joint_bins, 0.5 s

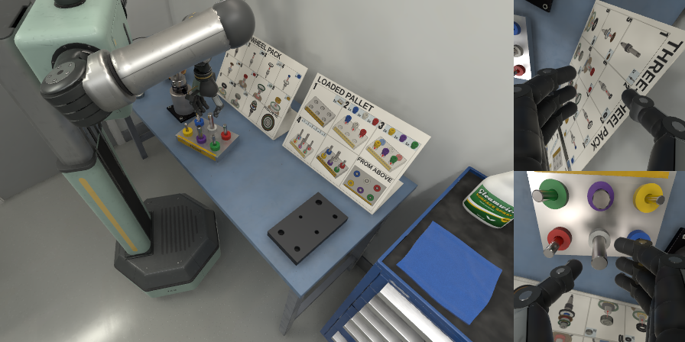R joints 106 -6 -110 114 -64 6 68, 330 76 932, 0 0 -100, -78 63 0, 36, tips 0 -28 145, 23 25 146, 0 26 147, -23 25 146. L joints 143 48 -133 113 -78 30 16, 475 312 1125, -1 -1 -100, 63 78 -1, 50, tips 0 34 145, 23 -33 146, 0 -33 146, -23 -33 147. Torso joints 763. Base. Camera 328 -810 1667, 13 61 -78, 98 -20 0

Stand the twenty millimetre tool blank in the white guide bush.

161 181 142 161 119 158 112 74 128 128 128 128 128 128 128 128 128 128 128 128 128 128 128 128 128 128 128 100 128 128 128 128 128 128 128 128 128 128 128 128 128 128 128 128
